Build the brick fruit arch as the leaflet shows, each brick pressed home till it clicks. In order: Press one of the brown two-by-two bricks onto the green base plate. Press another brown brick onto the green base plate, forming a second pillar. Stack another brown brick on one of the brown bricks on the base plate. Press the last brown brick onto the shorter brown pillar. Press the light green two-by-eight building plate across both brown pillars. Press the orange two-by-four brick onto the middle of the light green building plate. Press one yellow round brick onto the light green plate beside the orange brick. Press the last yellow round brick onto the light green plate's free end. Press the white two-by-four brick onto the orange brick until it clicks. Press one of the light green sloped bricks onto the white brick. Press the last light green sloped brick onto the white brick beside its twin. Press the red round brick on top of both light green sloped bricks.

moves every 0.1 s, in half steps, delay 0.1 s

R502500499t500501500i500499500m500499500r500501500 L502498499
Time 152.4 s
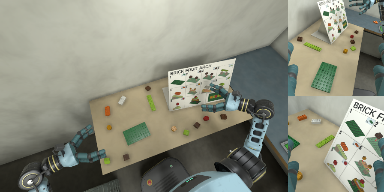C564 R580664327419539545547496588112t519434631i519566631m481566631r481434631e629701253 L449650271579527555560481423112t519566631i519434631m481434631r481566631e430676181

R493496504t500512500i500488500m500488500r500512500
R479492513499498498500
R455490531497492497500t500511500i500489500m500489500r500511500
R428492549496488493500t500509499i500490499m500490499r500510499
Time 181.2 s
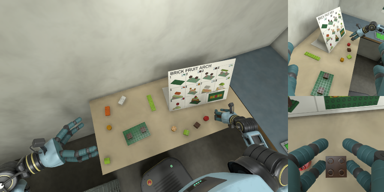C564 R615716323491582557599499516019t519482631i519517631m481522632r481478632e630665217 L449625271579527555560480423112t519566631i519434631m481434631r481566631e430651181

R385496480500450503500m500492498r500508498
R385498480500450503500m500491498r500509498
R387498479500450503500m500490498
R384496479501448502500m500489497r500510497
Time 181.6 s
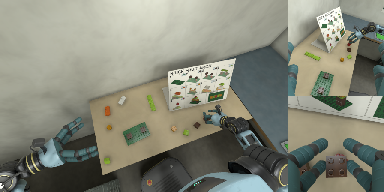C564 R595715320476582552590500543020t519482631i519518631m481522632r481479632e634664219 L448625271579527555560480423112t519566631i519434631m481434631r481566631e430651181

R384496479500448500500r500511497e516514552
R385496477498448501500m500488497e511520559
R387496479498450501500m500488496r500512496
R387498479498450501500m500487496r500513496
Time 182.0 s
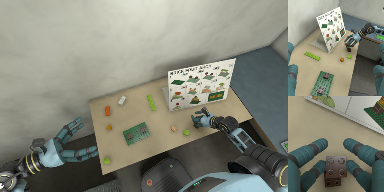C564 R576715316463582543575499566020t519482631i519518631m481522632r481479632e636665227 L448625271579527555560480423112t519566631i519434631m481434631r481566631e430651181

R387498479501450502500
R387496479501448502500m500486496r500514496
R388496477500448503500m500485495r500514495e480530591
R388496477498450501500r500515495e469532593
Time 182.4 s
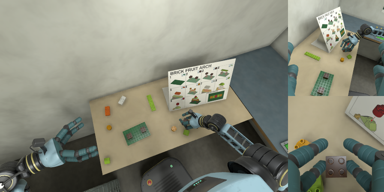C564 R557714313452582531554499584020t519482631i519518631m481521632r481479632e636670240 L448625271579527555560480423112t519566631i519434631m481434631r481566631e430651181

R388496477498450501500m500484495e458534592
R387496479500450500500m500484494r500516494e448534593
R387496479500448500500m500483494e437532589
R388496480500448500500r500517494e426530585
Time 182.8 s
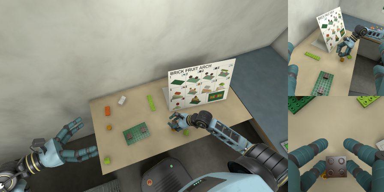C564 R538714309445582516528500596020t519482631i519518631m481521632r481479632e630675255 L448625271579527555560480423112t519566631i519434631m481434631r481566631e430651181

R390496479498450501500m500482494e418526579
R390496479498450501500m500482493r500518493e411524574
R388494477500450503500m500481493r500519493e404518569
R387494479501450502500e396512566
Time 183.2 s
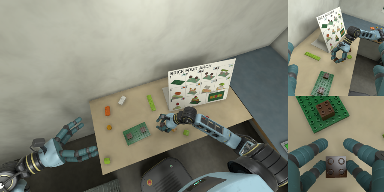C564 R520714305443582500500500600020t519482631i519518631m481521632r481479632e617680267 L448625271579527555560480423112t519566631i519434631m481434631r481566631e430651181

R390496479501450502500m500480493r500520493e391506560
R395498479500452500500m500480492e393500553
R405502482498456501500m500479492r500521492e400494544
R430512486498468501500
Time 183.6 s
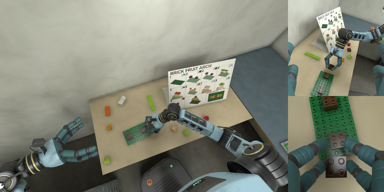C564 R502714301445582484473500596020t519482631i519518631m481521632r481479632e600682277 L448625271579527555560480423112t519566631i519434631m481434631r481566631e430651181

R458520491500480503500m500478492r500522492
R480520496501490502500m500478491
Rm500477491r500523491
hold
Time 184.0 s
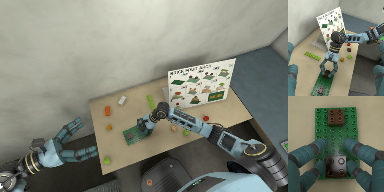C564 R493716299448582476459500591020t519482631i519518631m481521632r481479632e591681281 L448625271579527555560480423112t519566631i519434631m481434631r481566631e430651181

Rm500477490r500524490
Rm500476490
Rr500525490
Rm500475490
R503500500500502500500m500475489r500526489
R503504500
R503506500m500474489r500527489
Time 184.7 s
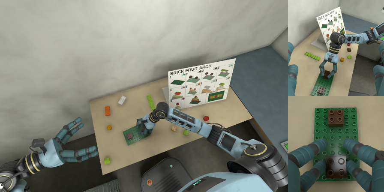C564 R492717299448582476458500591020t519482631i519518631m481521632r481479632e590681281 L448625271579527555560480423112t519566631i519434631m481434631r481566631e430651181

R502510499
R502512499m500473488r500528488
R502514499
R500518497
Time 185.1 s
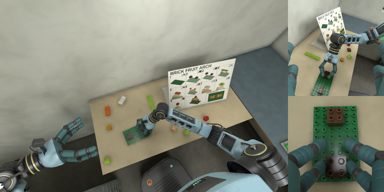C564 R492719299448582477459500591020t519482631i519518631m481521632r481479632e590681280 L448625271579527555560480423112t519566631i519434631m481434631r481566631e430651181

R500518497m500472487r500529487
hold
R502512499r500530487
R500512500m500471487
